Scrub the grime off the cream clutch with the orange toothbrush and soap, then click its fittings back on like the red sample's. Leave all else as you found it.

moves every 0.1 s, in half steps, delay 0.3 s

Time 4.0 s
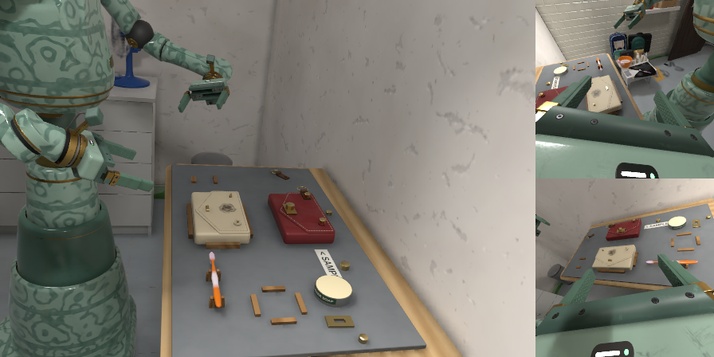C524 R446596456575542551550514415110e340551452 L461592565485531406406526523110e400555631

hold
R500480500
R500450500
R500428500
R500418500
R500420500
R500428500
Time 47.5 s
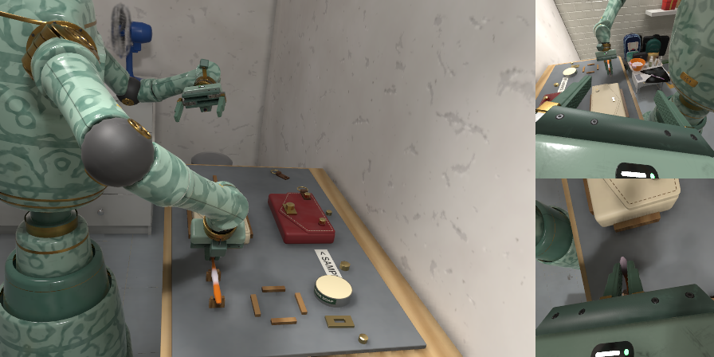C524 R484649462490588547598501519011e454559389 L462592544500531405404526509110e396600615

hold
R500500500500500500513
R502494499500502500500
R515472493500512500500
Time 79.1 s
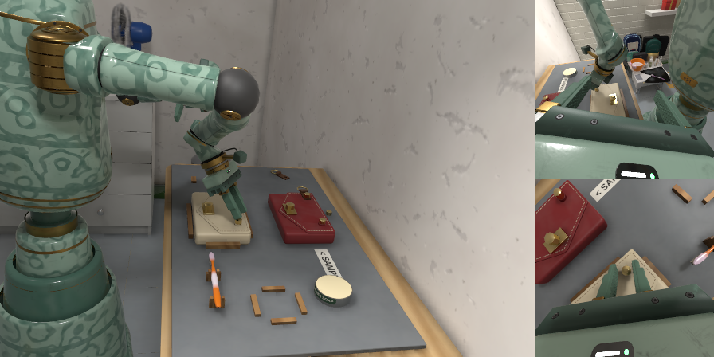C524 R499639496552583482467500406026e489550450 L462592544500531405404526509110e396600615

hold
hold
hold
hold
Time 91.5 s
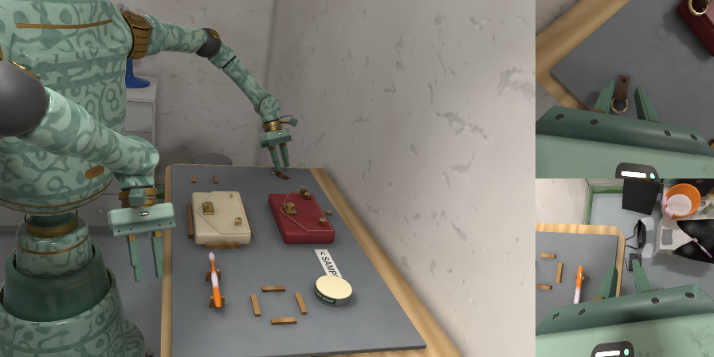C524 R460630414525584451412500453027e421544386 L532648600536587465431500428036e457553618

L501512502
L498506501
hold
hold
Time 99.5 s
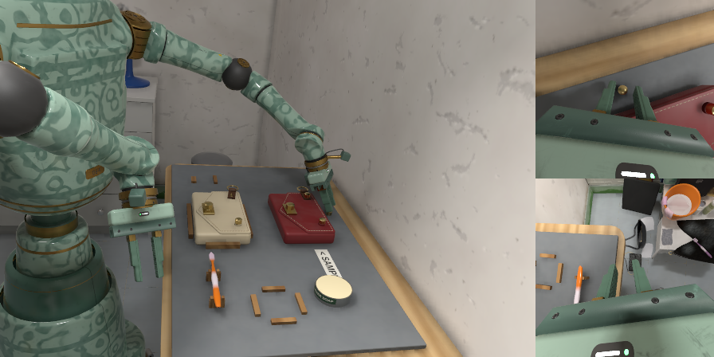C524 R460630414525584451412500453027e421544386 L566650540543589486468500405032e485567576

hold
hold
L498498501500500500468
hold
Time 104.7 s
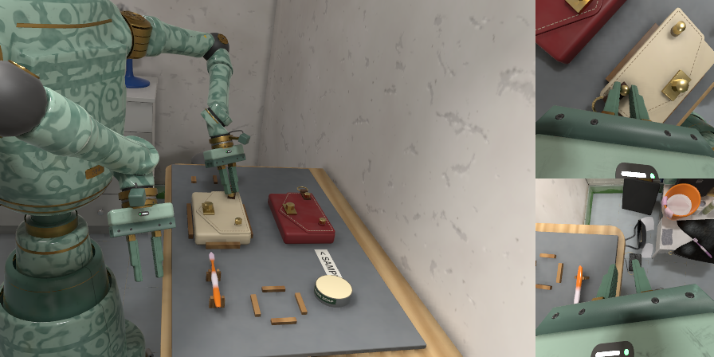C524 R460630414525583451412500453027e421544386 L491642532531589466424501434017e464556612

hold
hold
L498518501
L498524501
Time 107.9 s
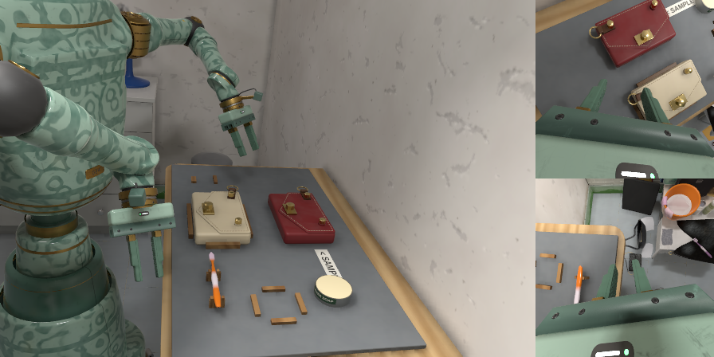C524 R460630414525584451412500453027e421544386 L502616553546585475453500412060e443547626

hold
hold
hold
L496502493500512500500
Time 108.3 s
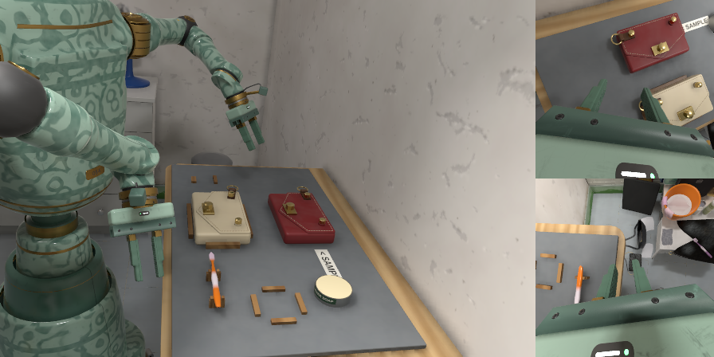C524 R460630414525584451412500453027e421544385 L506615560550584479462500408060e437548628

L491502486501526502500
L488504481501534504500
L487506479503536503500
L484506478503536503500
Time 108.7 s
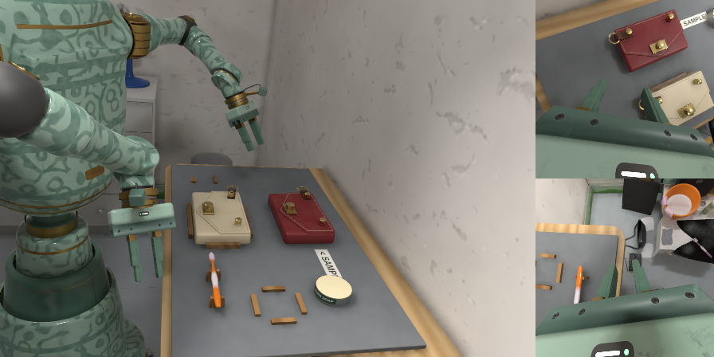C524 R460630414525584451412500453027e421544385 L505616560549584476456500410060e437548628

L484506476501538504497
L483508472501538504500
L482510470503538503500
L480512469503538503500
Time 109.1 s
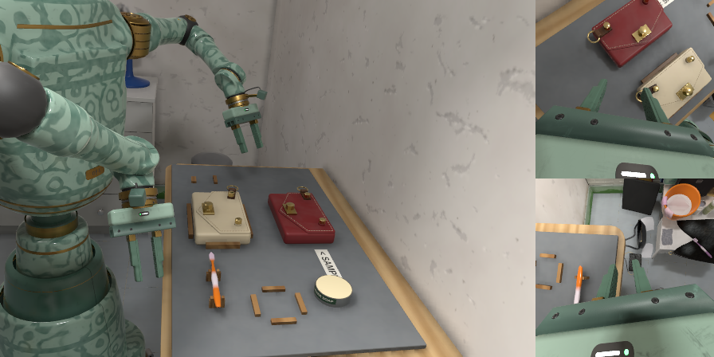C524 R460630414525584451412500453027e421544385 L503617556540586468437501423060e438547627

L477516467503538503496
L476518466503538501500
L475522462503536501500
L472530459503536501500
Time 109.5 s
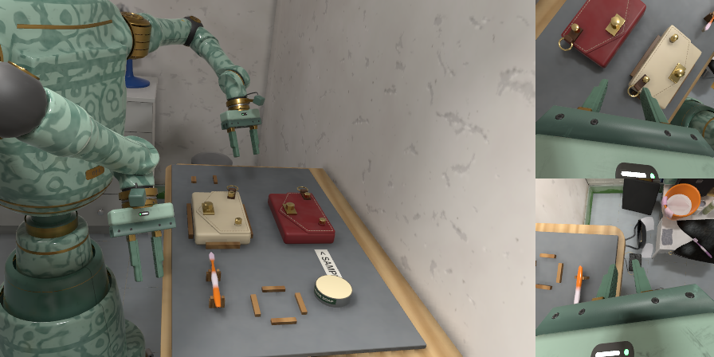C524 R460630414525584451412500453027e421544385 L498620549526587459415500447053e442547626

L470536459503534501500
L476544466503524501500
L484548476503516501497e539510477
L490534488e524504484
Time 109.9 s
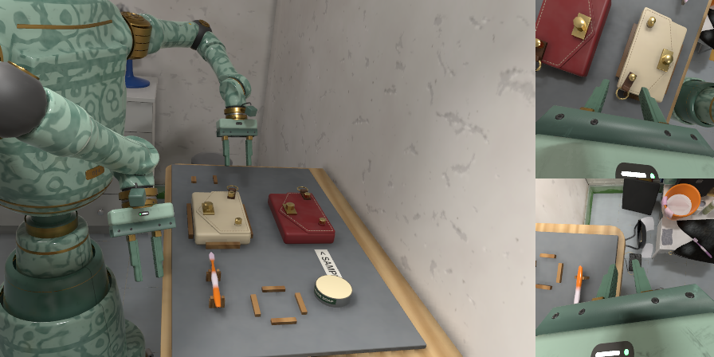C524 R460630414525584451412500453027e421544385 L493625540513589456404500471053e449549623

L497514497
L498504501
hold
hold
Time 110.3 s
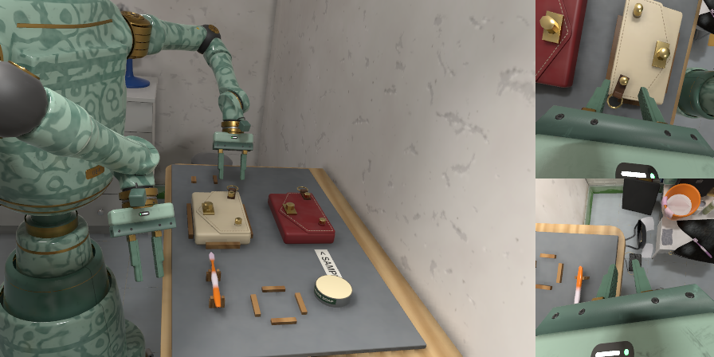C524 R460630414525583451412500453027e421544386 L490634536508589456402500481050e457551618

hold
hold
L498514501
L498528501
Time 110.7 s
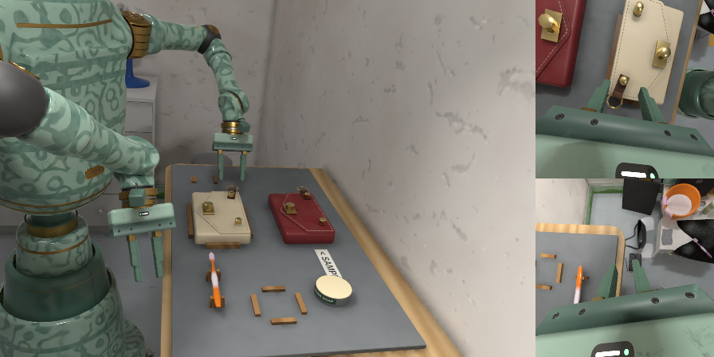C524 R460630414525584451412500453027e421544386 L490634536508589456402500481050e457551618

L498534501
L501532502
L498526501
L499520503
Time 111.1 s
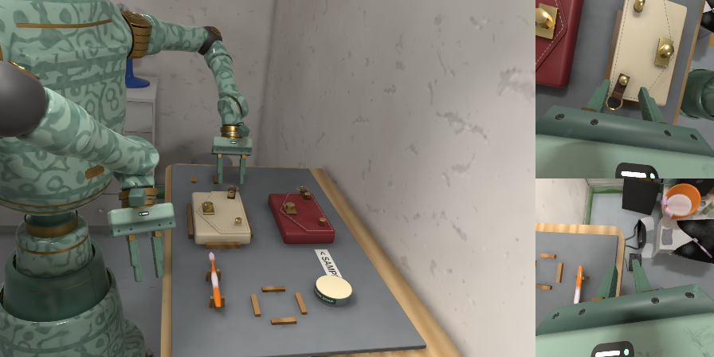C524 R460630414525584451412500453027e421544386 L490638536508589456402500481050e458552617

L498512501
L500506500
hold
hold
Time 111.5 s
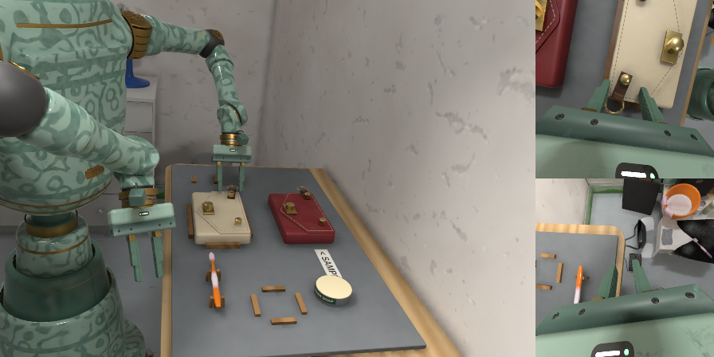C524 R460630414525584451412500453027e421544386 L489643536508589456402500481050e460554615

L500498500499500498490
hold
L498500501500500500500
L498500501
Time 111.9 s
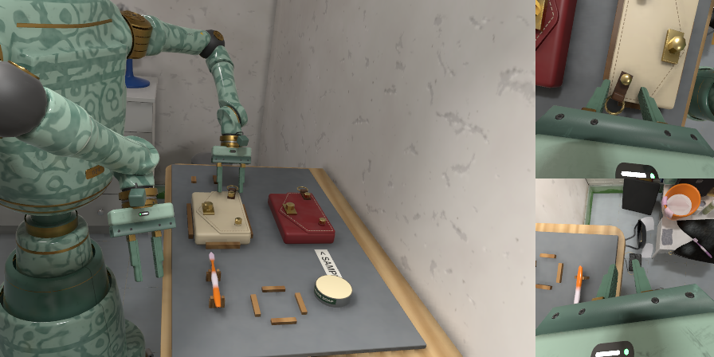C524 R460630414525584451412500453027e421544386 L490644536508589456402500481050e460554615

hold
L500498500500500500490
hold
hold
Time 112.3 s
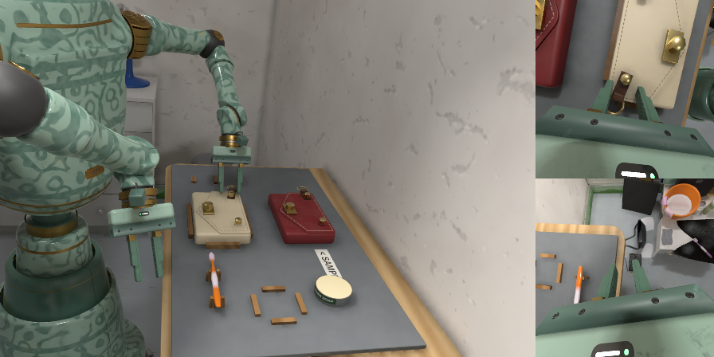C524 R460630414525584451412500453027e421544386 L490644536509589456402500481040e460554615

L500500500500500500490
hold
hold
hold
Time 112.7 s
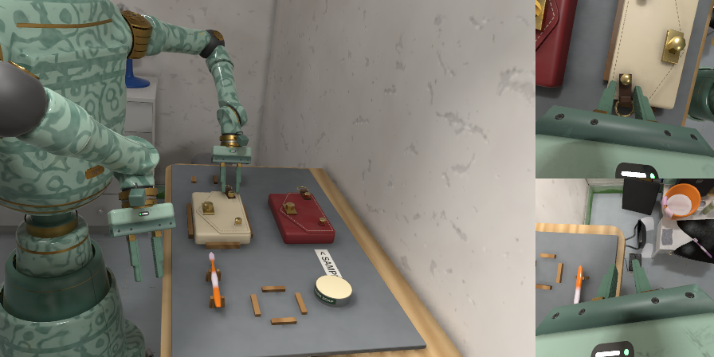C524 R460630414525584451412500453027e421544386 L490644536509589456402500481021e460554615

L498500501500500500510
hold
hold
hold
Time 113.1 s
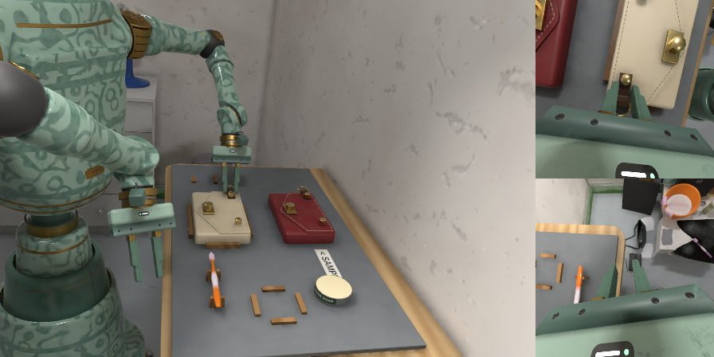C524 R460630414525584451412500453027e421544386 L490644536509589456402500481022e460554615

L499480503
L501444510497500499500
L502416525496500499513
L501408542494500500500
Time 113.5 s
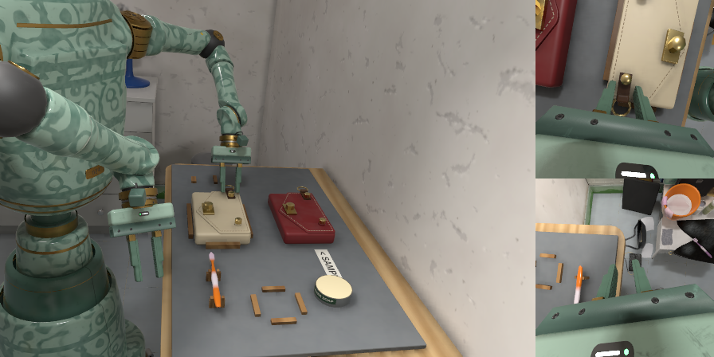C524 R460630414525584451412500453027e421544386 L489644536508589456402500481032e460554615

L501412554491500499525
L502424560489500497500
L502442560491500499500e425492528
L502464554494500500500
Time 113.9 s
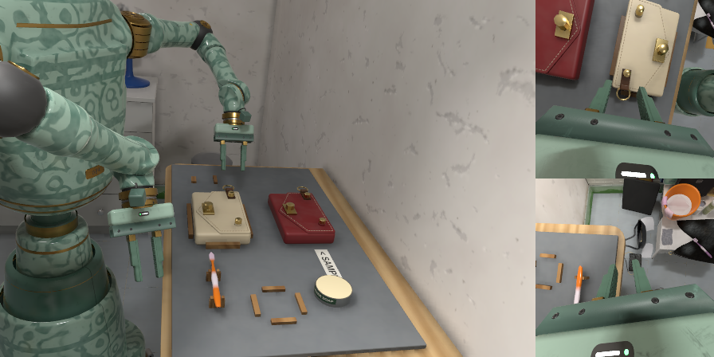C524 R460630414525584451412500453027e421544386 L490626543509587452402500481057e450549622

L501482537494500500500
L501492516
hold
L500500500
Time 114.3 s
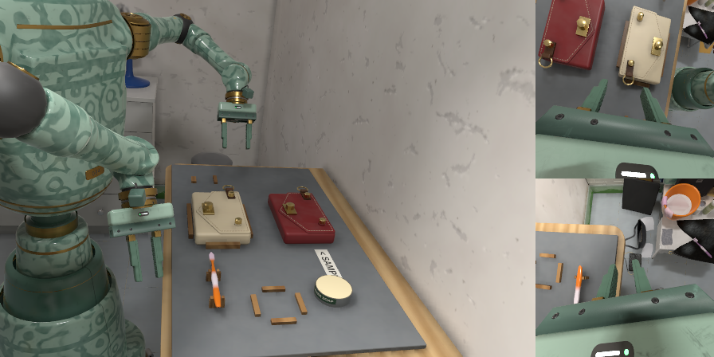C524 R460630414525584451412500453027e421544385 L491616555511584447402500481058e434547629

hold
hold
hold
hold
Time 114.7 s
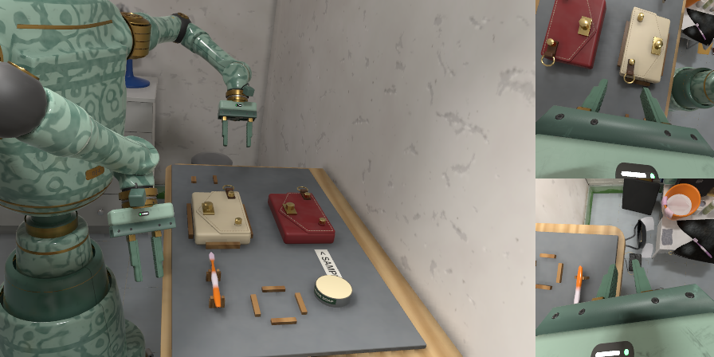C524 R460630414525584451412500453027e421544385 L491615556510584446402500481058e432546629

hold
hold
hold
hold
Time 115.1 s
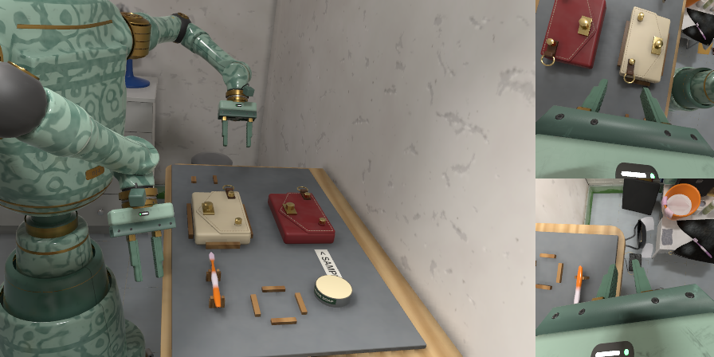C524 R460630414525584451412500453027e421544385 L491615556510584446402500481058e432546629

hold
hold
hold
hold
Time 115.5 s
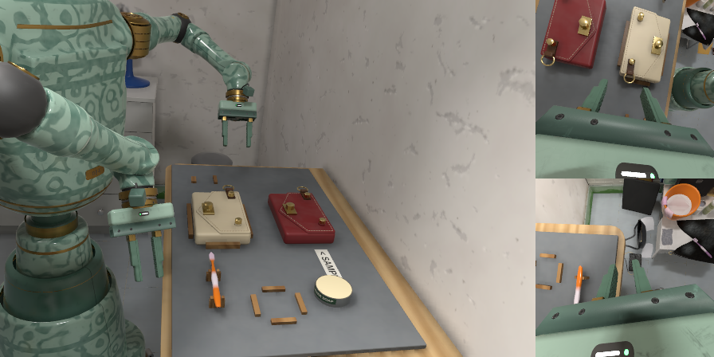C524 R460630414525584451412500453027e421544385 L491615556510584446402500481058e432546629

hold
hold
hold
hold
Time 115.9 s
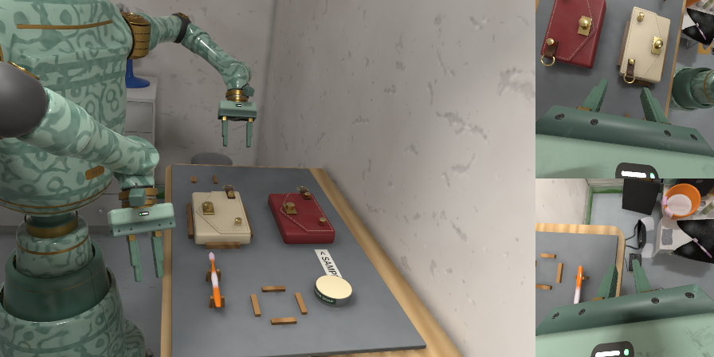C524 R460630414525584451412500453027e421544385 L491615556510584446402500481058e432546629

done
